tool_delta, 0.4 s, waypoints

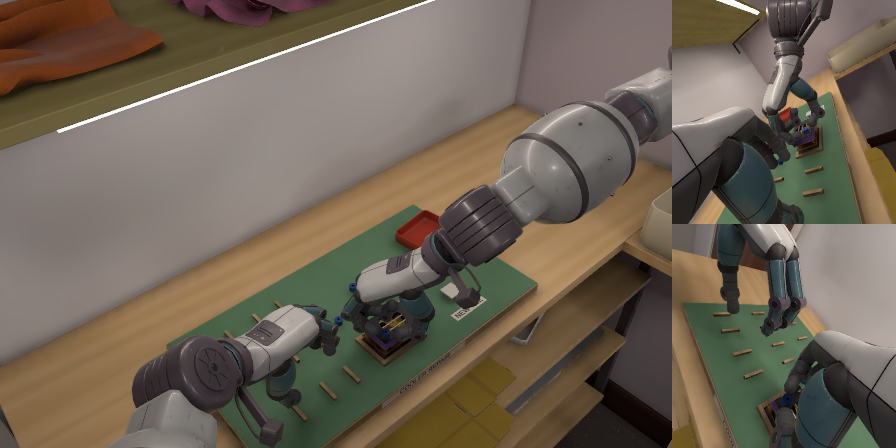R 55 734 630, 0 100 0, -96 1 27, 11, tips 24 36 133, 26 80 135, 8 54 93. L -64 703 545, 18 94 29, -48 34 -81, 62, tips 21 -17 153, 33 -99 154, 9 -99 154. Base. Camera 799, -2 63 78, 100 3 0

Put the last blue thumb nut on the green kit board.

R500500500500500500495t500504500i500496500m500500500 L500500500500500500501t500500500i500500500m500500500 B500500500
